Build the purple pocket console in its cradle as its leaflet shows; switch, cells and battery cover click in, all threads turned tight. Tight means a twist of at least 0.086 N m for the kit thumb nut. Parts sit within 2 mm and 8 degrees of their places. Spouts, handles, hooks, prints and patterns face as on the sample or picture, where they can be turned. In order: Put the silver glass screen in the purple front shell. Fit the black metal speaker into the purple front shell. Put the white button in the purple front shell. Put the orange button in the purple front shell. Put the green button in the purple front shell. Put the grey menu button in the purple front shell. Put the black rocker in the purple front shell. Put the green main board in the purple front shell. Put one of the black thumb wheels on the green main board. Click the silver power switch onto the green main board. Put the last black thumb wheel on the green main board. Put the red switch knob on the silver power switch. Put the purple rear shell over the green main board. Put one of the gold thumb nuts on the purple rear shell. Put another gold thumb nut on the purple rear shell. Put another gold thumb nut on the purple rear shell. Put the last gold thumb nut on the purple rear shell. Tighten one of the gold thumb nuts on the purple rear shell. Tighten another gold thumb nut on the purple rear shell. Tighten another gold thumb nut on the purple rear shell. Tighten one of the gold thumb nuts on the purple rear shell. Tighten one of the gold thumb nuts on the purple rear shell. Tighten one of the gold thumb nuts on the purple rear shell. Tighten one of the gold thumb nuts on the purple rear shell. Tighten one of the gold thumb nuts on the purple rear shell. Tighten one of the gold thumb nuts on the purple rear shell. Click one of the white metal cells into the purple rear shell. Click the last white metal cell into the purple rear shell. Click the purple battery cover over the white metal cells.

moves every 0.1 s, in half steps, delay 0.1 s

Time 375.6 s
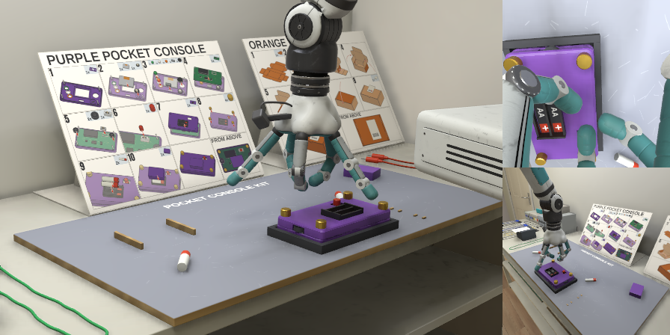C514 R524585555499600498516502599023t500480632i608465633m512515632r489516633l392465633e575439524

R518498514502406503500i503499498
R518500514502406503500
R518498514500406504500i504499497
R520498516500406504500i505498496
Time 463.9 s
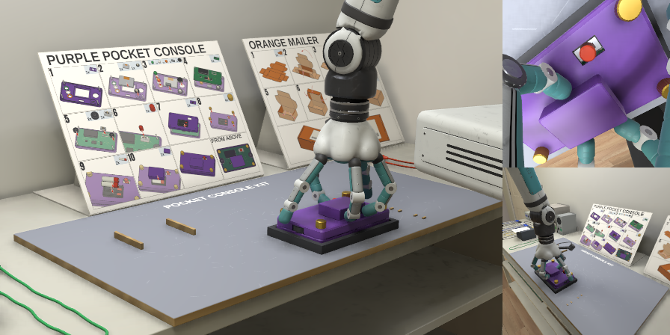C514 R538593550500600500570500428053t500466636i600467638m521528636r480528635l399467639e577439525

R503474501i508498494m499500500l491497493
R496476505i507498495l492498494
R489482512i506498495l495498496
R479490523l497499497
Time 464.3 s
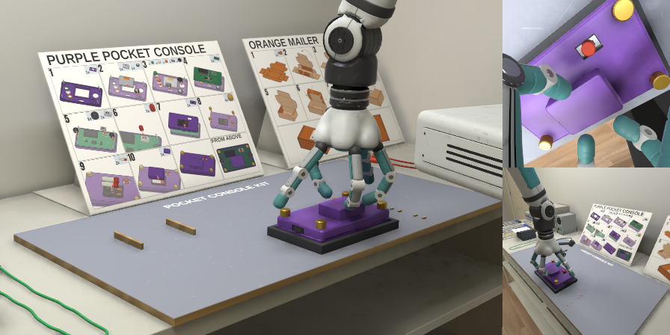C514 R538588551500600500570500428053t500466636i609465633m520528636r480528635l390465632e580437523

R477498527
R482502521i503499497
R490502511i503499498
hold
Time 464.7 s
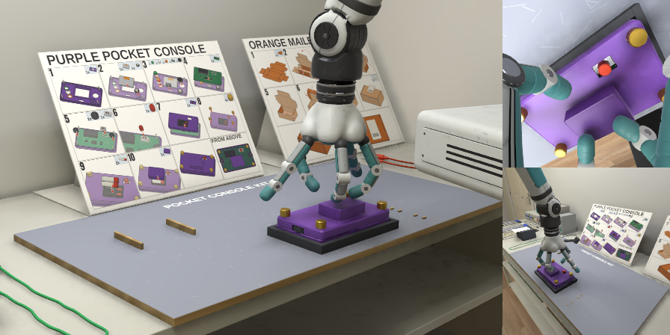C514 R533587556500600500570500428053t500466636i610464632m520528636r480528635l390464632e578438525

Ri502500498l498499498
hold
Ri501500499
Rl496499496
R503504501
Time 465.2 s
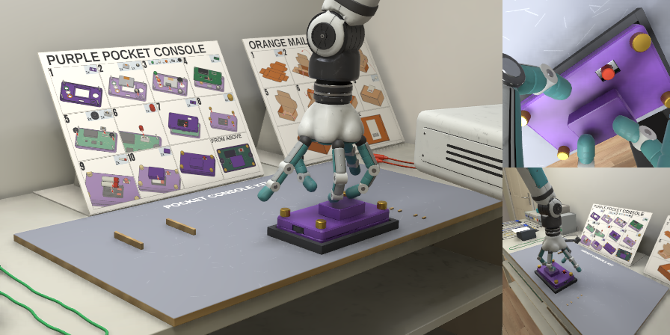C514 R533588556500600500570500428053t500466636i612464629m520528636r480528635l391464633e578439525

R503508501
R502510499
R502508499
R502512499
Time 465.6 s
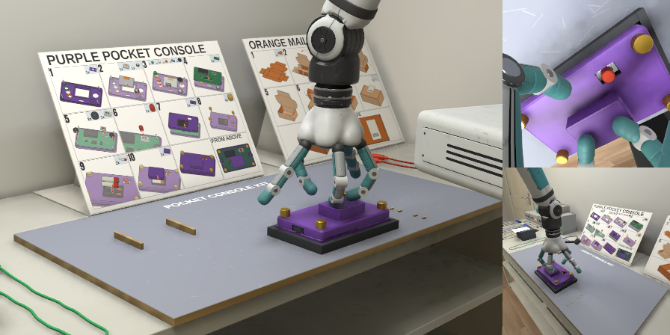C514 R533589556500600500570500428053t500466636i613464629m520528635r480527635l390465632e577439526

R500516500m500500501r500501501
R501518502
R501522502m500501503r500502503
R501524502
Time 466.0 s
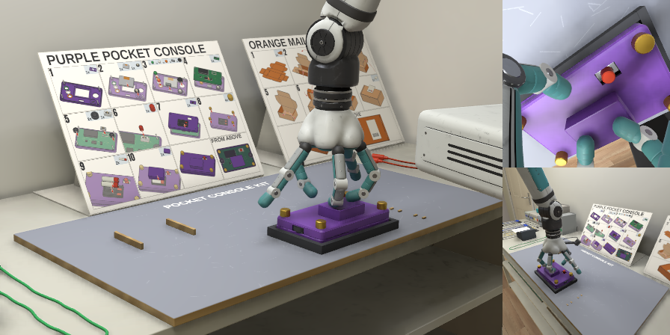C514 R533590556501600499570499428052t500465636i613464629m520527633r480527633l390465632e575440527

R499526503m500502505r500503505
R499526503
Rm500503506r500504507
R499518503m500503507r500505507
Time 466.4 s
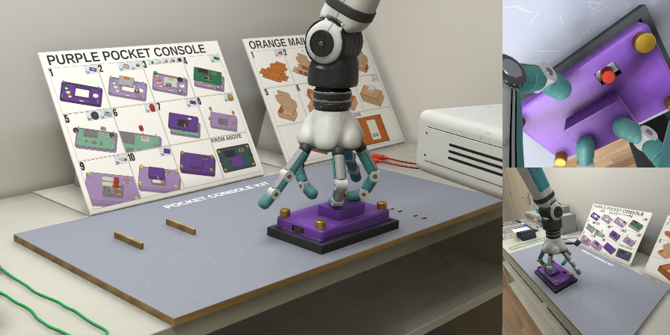C514 R533590556501600499570498428051t500465636i613464629m521527632r480526632l390465632e575440527

R499510503m500504508r499505508
R501502502r499505507
R503494501r499505506
R503492501m500503504
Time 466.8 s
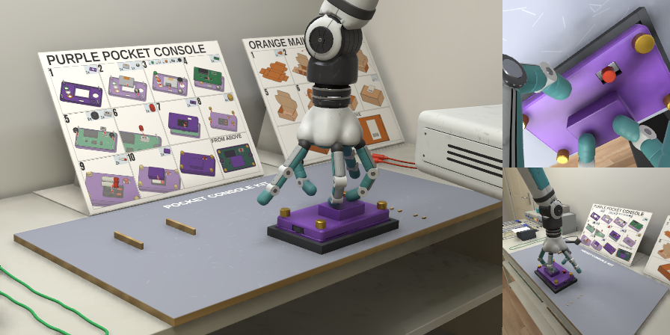C514 R533589556501600499570499428053t500465636i613464629m520528637r481528637l390465632e576440526

R504490500r498504503
Rm500502501r498503501
Rm500499497r499499497
R502498499m500498496r500497496
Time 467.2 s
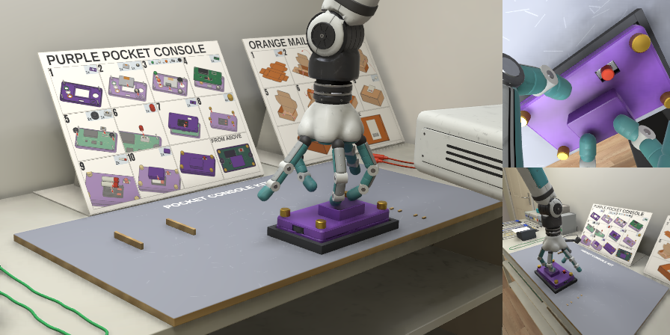C514 R533587556500600500570500428057t500466636i613464629m520531640r479532640l390465632e578439525

Rm500498496r501496496
Rt500498502m502502502r499501502
R503494498t500494508m505505508r496505508
R510486496t500491510m506508510r494508510
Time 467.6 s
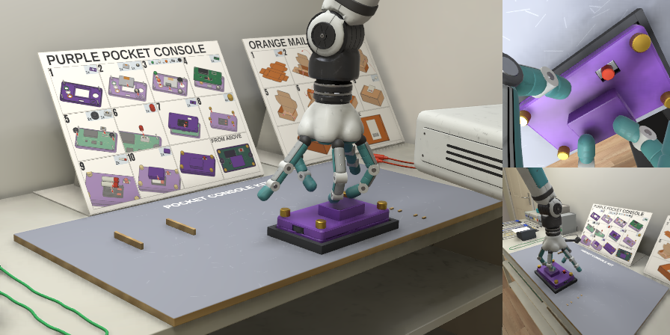C514 R533587556500600500570500428056t500464637i613464629m521530638r479530638l390465632e578439525

R524468490t500490508m506508507r494508507
R540450482
R557436471
R570432465t500498500
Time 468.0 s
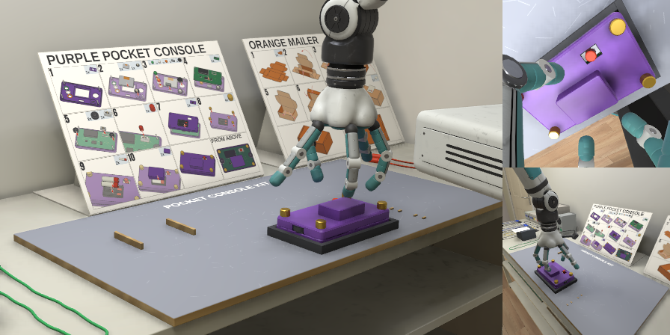C514 R539579553500600500570500428078t500454646i613464629m528538646r472538647l390465632e585434521

R569436466
R557446471t500499500
R538464481
R521480492
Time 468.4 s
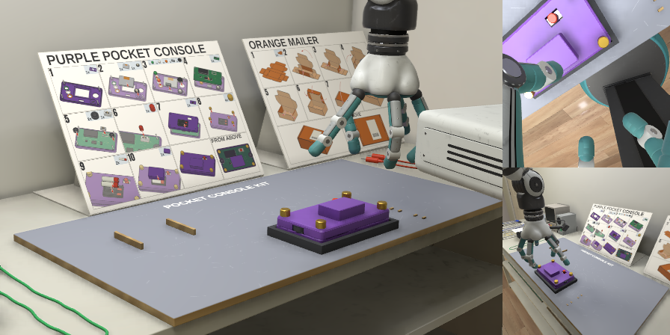C514 R552567546499600501570501428079t500452646i613464629m528539646r472539647l390465632e605428507

hold
R503498501
hold
hold
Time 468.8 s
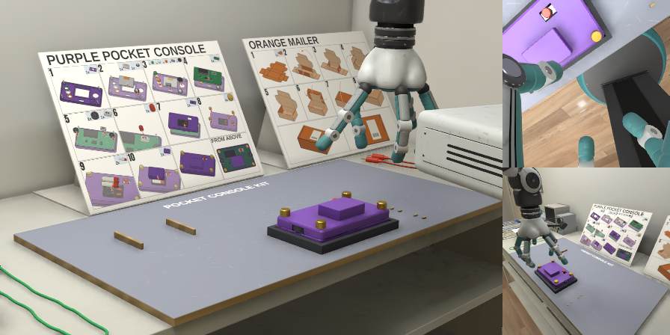C514 R553565546500600500570500428079t500452646i613464629m528539646r472539647l390465632e609428504

hold
hold
hold
hold
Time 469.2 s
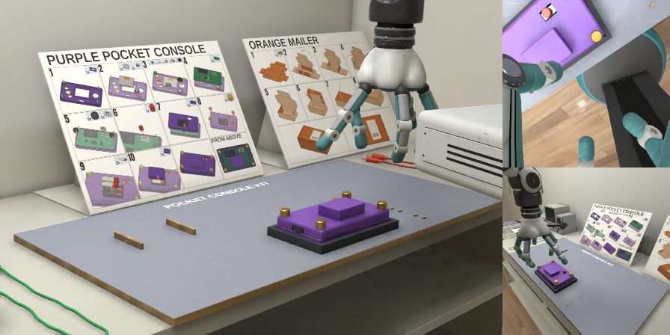C514 R553565546500600500570500428079t500452646i613464629m528539646r472539647l390465632e609428504

hold
hold
hold
hold
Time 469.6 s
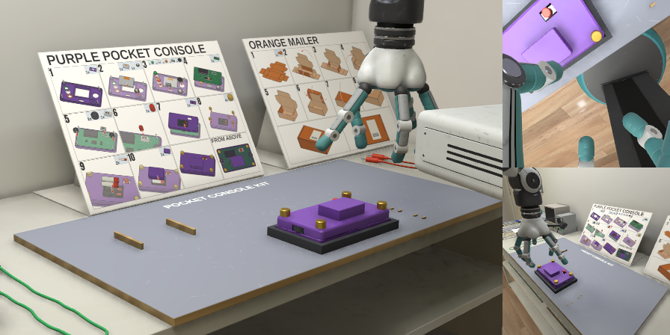C514 R553565546500600500570500428079t500452646i613464629m528539646r472539647l390465632e609428504

done
